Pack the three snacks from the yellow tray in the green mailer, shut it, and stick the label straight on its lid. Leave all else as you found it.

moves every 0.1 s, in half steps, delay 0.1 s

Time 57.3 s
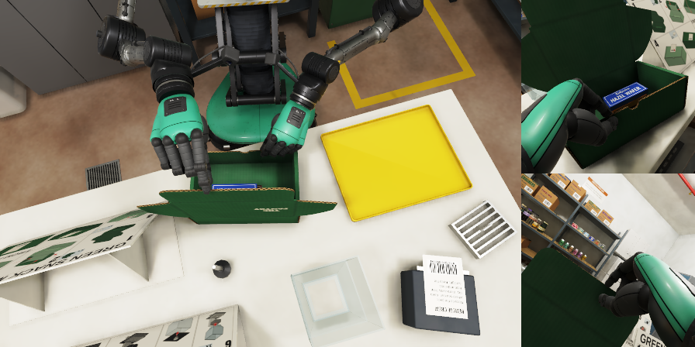C570 R474618293520562424516422440000t515542624i515570625m506544574r490540566l479539560e405652392 L492675328450583476515536592000t520455621i516446625m507455562r490457556l478458551e577666421

Rt500505498i501490498m500500498l500500498
Rm500500497r500500497l500500498
Rl500500498
hold
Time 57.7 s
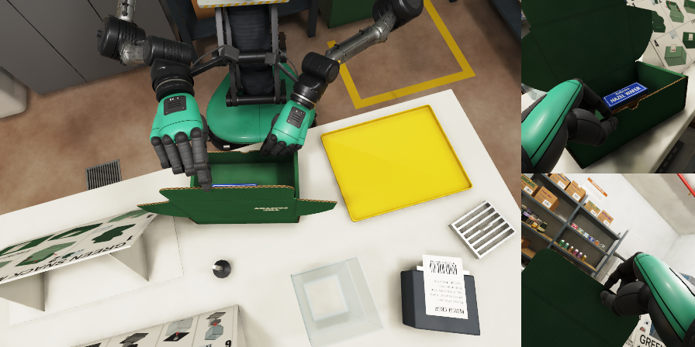C570 R474617293521562424516421440000t515547622i515567625m506544571r490541563l478539557e405652392 L492675328450583476515536592000t520455621i516445625m507455562r490457556l478458551e577666421

Rm500500499r500501499
hold
hold
hold
Lt495478489i507535479
hold
hold
hold
hold
hold
hold
hold
hold
hold
hold
hold
hold
hold
hold
Lt494479489i507536478
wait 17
R499510496500500500500 Lt493479490i507536477
R499514504490500498500
R497518512481500495500
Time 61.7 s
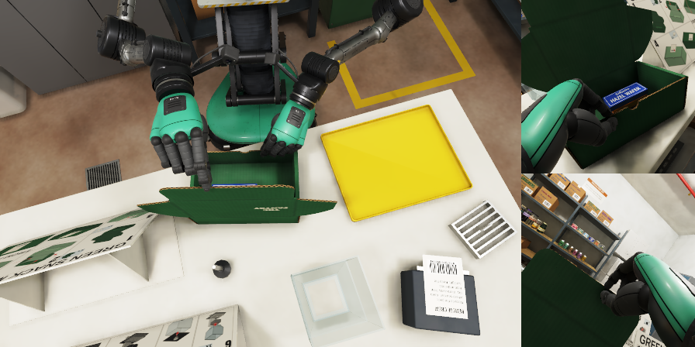C570 R474617293521561423516421441000t515547622i515567625m506544571r490541563l478539557e405653393 L492675328450583476515536592000t518456621i516445625m507455562r490457556l478458551e577666421

R498522518471500493500
R498524518465500492500
R499526514463502490500
R500530508463500490500e531576544
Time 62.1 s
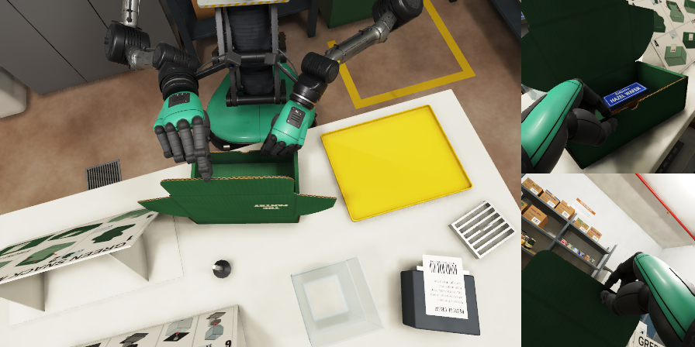C570 R474618298524541412511409460000t515547622i515569625m506544571r490541563l478539557e405667399 L492675328450583476515536592000t518456622i516446625m507455562r490457556l478458551e577666421

R501534504467500492500e533566545
R500534508471500493500t500501500i500497500e531554542
R499534512482500496500t499495502i499504501m500500504r500499504l501500503e517538535
R499536514t500496502i500500501e497524524
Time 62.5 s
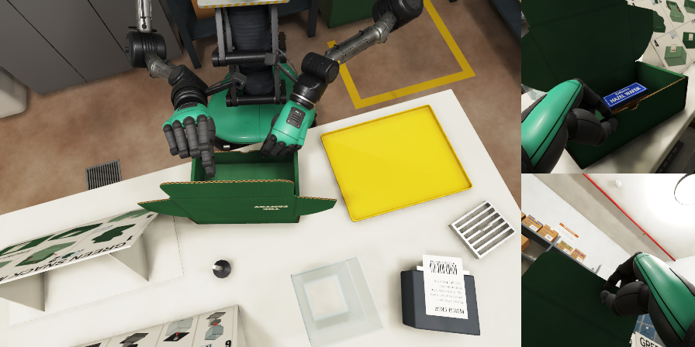C570 R474624300526520405505402481000t515547622i516561624m506543570r490541563l478539557e410678408 L492675328450583476515536592000t518457622i517446625m507455562r490457556l478458551e577666421

R499530514500500500500t500497502i500499501l500500502e486514515
R500532516504500501500
R500530516506500501500i500497500
R499530514508500502500i500496500e494514519
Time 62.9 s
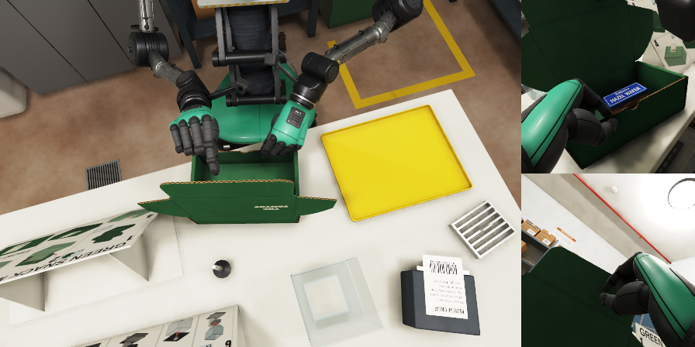C570 R474630304526521406506402480000t515543625i516561625m506543574r490540566l479539560e408681411 L492675328450583476515536592000t518457622i517446625m507455562r490457556l478458551e577666420

R499528512508500502500i500496500
R500526510508500502500t500491500i500499500
R500526510508500502500t500488500i500504500
R498528510510500502500t500494500i500500501
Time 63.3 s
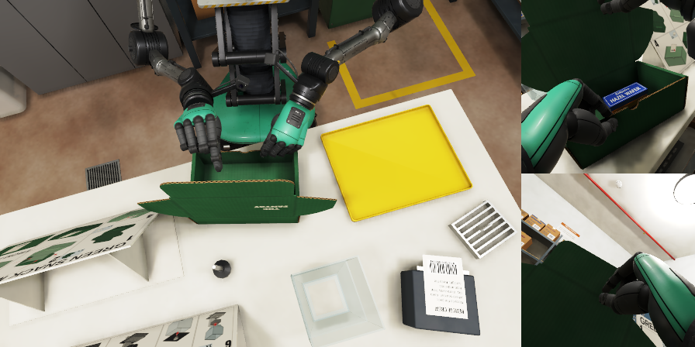C570 R474635307525526407507403475000t515539625i516558625m506543574r490540566l478539560e406683414 L492675328450583476515536592000t518457622i517446625m507455562r490457556l478458551e577666421

R498530508510500502500t500494500i499505500
R497528503510500502500t500494500i499505500
R498518501
Rt500497500
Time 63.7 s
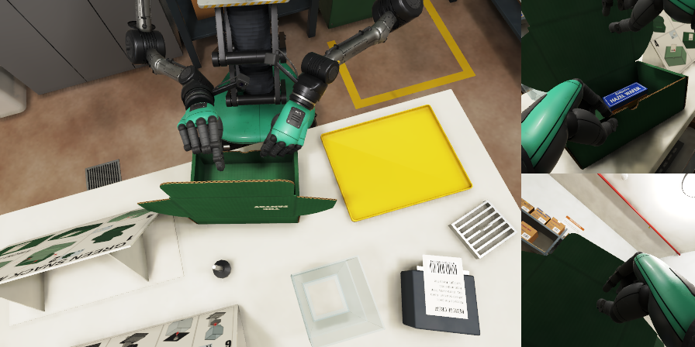C570 R473641309525532409508405469008t515530625i515563626m506544574r490540566l478539560e403683415 L492675328450583476515536592000t518457622i517446625m507455562r490457556l478458551e577666421

hold
R501502496
R501500496t500499500i500502500
R500486500506500501500t500495500i500505500
R497468503514500503500t500499500i500501500
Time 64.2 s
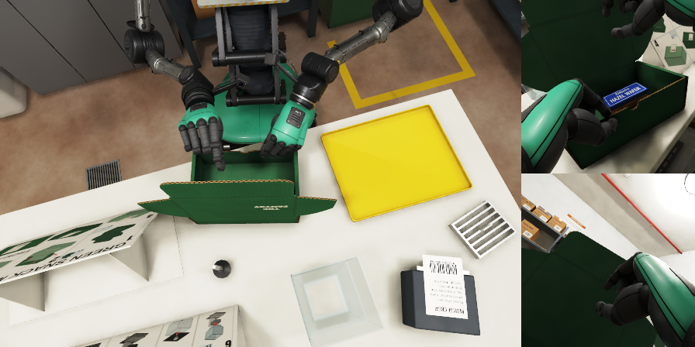C570 R473640309525533409508406468013t515527625i515567626m506544574r490540566l478539560e403682414 L492675328450583476515536592000t518457622i517446625m507455562r490457556l478458551e577666421

R499442496521500505500t500494500i500506500
R499426487527500508500t500499500i500501500 L498520500t496483492i505528485
R498416491527500508500t500494500i500506500 L498512500t498494498i502510496
R487422505524500503500e480426452 L498504500t500501500i500499500
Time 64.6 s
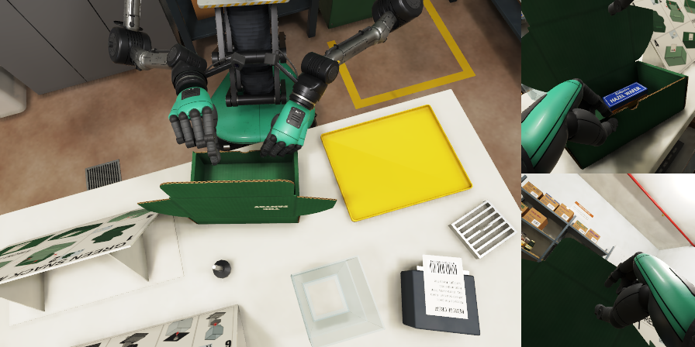C570 R473627309523549416513413453019t515523625i515570626m506544574r490540566l478539560e398669403 L492675328450583476515535592000t518457622i517445626m507455562r490457556l478458551e577666420

R455450527520494492500 L498498500t500501500
R420482543517486479500 L499492498
R394514541518482467500 L500480498t499500500i500500499
R390530530521482462500 L504464499t499502500i499498500
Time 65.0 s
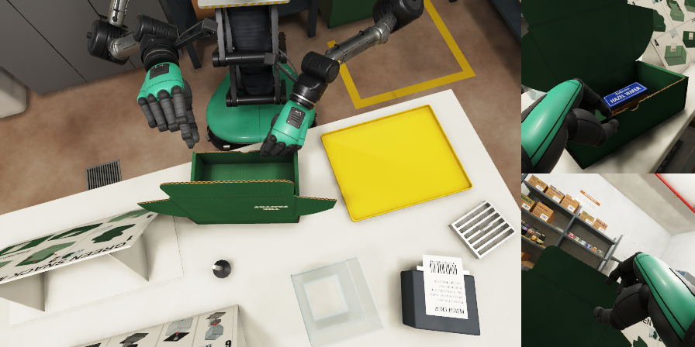C570 R457623316538556427506419441024t515520625i515574626m506544574r490540566l478539560e384665407 L492672328451584477516534593000t518460623i516443625m507455562r490457556l478458551e577665419

R409538514522492458500 L515444497497498503500t498510500i499491499m500500502r500501502l500501501
R432536501522504456500 L532430493492498508500t498507501i499495500r500500503
R457536490522514456500 L565434486483498519500t498511501i499492500m500501507r500501504l501502505
R471534483522522458500e532540513 L590444482473498529500i499497500m500501504r500503504l501501504
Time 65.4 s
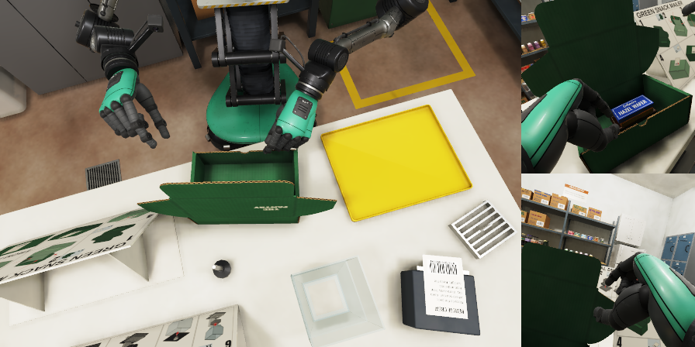C570 R445630317552554434484430431024t515520625i515574626m506544574r490540566l478539560e378670418 L498660326446579472512541591007t516468623i515436625m507456566r490458559l478460553e581661421

R480532481522526460500 L601454478471492536500t499511501i500492500m500501507r500503504
R482530479521528462500 L596458475474484539500t499504501i500498500m500500505r500502504l500500502
R483530478521528462500 L572470472487476538500t499507500i500494500m499500505r500500502
R483530476521528462500 L550478469500468537500t500502500i500498500r500500502l500500502
